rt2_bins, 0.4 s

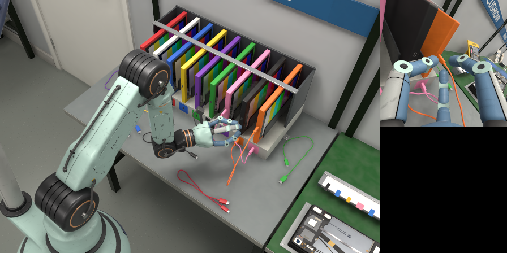R 531 -159 183, 79 -62 1, -62 -79 0, 21, tips 0 -18 146, 15 9 147, -16 9 147. Base. Camera -185 -526 1205, 48 38 -79, 61 -79 -1

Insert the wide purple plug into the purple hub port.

0 105 127 152 127 129 126 218 128 128 128 128 128 128 128 128 128 128 128 128
